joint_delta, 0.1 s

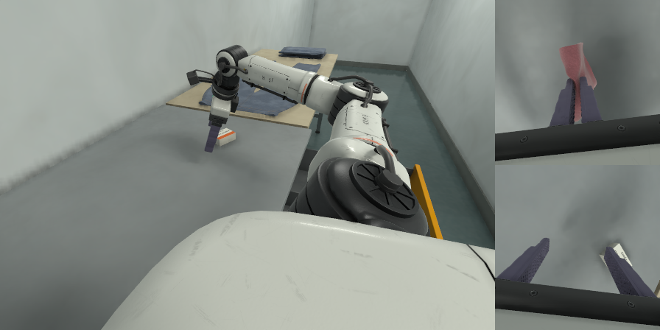R joints 109 101 -100 84 -98 75 -35, 385 -705 258, 37 -18 -91, 24 -93 29, 98. L joints 115 13 -81 86 106 -102 71, 441 10 426, 14 -2 -99, -10 -100 0, 10. Torso joints 286. Base. Head -74 36. Camera 94 -85 627, 22 -78 -58, -96 -27 0

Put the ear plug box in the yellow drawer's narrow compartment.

R495489495447511475546500 L501499499499500499500495 B500500500 E500500
